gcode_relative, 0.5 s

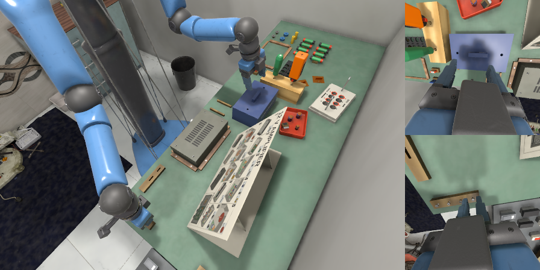R 487 -430 57, 1 0 -100, 100 1 1, 19. L 523 218 172, 18 15 -97, -16 -97 -18, 71. Base. Camera 785 -396 780, -39 39 -83, 80 59 -9

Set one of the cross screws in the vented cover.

T1 G91 G1 X-0.1 Y0.9 Z-17.6 A-0.1 B0.5 C0.5 S18.7
